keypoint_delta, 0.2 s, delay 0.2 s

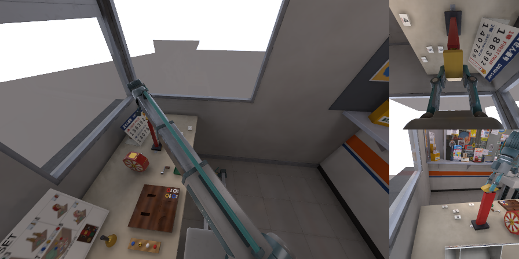R -302 520 718, 3 96 29, -99 0 10, 32. Camera 1597, 0 68 73, 100 0 0

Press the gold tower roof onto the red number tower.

R497513490490499501515500498
